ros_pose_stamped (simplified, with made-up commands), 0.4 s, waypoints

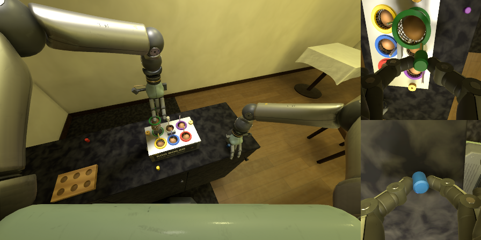R 481 -311 908, 0 -2 -100, -98 -22 0, 13, tips 0 -17 144, 23 78 145, 0 14 147, -23 78 145. L 562 119 1170, -9 5 -99, 95 29 -7, 11, tips 0 15 144, 23 -83 143, 0 -14 145, -23 -77 146. Base. Head 0 52. Camera 132 -1 1613, 62 0 -79, 0 -100 0
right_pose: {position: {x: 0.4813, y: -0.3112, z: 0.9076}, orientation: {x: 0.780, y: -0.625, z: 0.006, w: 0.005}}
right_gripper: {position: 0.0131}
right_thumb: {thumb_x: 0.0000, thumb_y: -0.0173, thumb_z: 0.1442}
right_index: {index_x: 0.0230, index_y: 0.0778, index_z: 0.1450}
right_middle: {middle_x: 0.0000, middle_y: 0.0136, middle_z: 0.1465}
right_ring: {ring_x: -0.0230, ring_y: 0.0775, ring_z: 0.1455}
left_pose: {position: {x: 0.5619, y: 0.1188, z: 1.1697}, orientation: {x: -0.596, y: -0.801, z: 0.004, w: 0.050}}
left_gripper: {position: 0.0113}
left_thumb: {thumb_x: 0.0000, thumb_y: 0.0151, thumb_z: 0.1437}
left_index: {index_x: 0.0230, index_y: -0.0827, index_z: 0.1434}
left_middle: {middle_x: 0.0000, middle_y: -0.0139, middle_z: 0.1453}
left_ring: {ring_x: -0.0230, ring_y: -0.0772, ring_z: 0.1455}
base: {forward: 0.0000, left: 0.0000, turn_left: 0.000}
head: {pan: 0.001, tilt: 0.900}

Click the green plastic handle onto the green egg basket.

right_pose: {position: {x: 0.4811, y: -0.3115, z: 0.9076}, orientation: {x: 0.780, y: -0.625, z: 0.006, w: 0.005}}
right_gripper: {position: 0.0000}
right_thumb: {thumb_x: 0.0000, thumb_y: -0.0062, thumb_z: 0.1401}
right_index: {index_x: 0.0230, index_y: 0.0785, index_z: 0.1451}
right_middle: {middle_x: 0.0000, middle_y: -0.0044, middle_z: 0.1385}
right_ring: {ring_x: -0.0230, ring_y: 0.0774, ring_z: 0.1456}
left_pose: {position: {x: 0.5672, y: 0.1404, z: 1.1430}, orientation: {x: -0.284, y: -0.958, z: 0.019, w: 0.043}}
left_gripper: {position: 0.0000}
left_thumb: {thumb_x: 0.0000, thumb_y: -0.0158, thumb_z: 0.1258}
left_index: {index_x: 0.0230, index_y: -0.0825, index_z: 0.1436}
left_middle: {middle_x: 0.0000, middle_y: 0.0321, middle_z: 0.1094}
left_ring: {ring_x: -0.0230, ring_y: -0.0771, ring_z: 0.1456}
head: {pan: -0.001, tilt: 0.900}
